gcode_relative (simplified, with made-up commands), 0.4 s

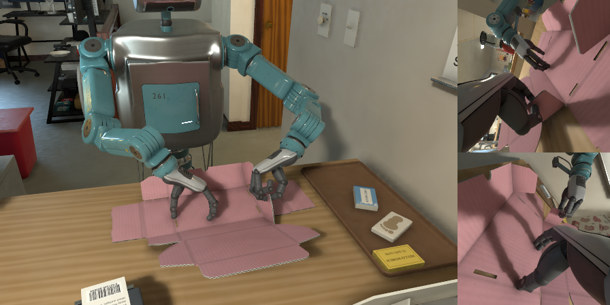R 617 24 15, 15 -2 -99, 22 98 1, 79, tips 11 0 124, 19 96 124, 4 92 125. L 669 208 66, 50 -9 -86, -9 98 -15, 0, tips 17 -37 106, 19 -50 108, 6 -44 67. Base. Camera 1363 -26 593, -87 17 -47, 18 98 1

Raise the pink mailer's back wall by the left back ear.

T1 G91 G1 X0.0 Y0.0 Z0.0 A0.0 B0.0 C0.0 S76.2
T2 G91 G1 X-37.4 Y-3.0 Z-6.3 A0.0 B-1.9 C-0.1 S0.1
T2 M100 (thumb) 1.0 -4.7 -4.1
T2 M100 (index) 1.1 4.1 -5.0
T2 M100 (middle) 0.1 -1.1 -3.1
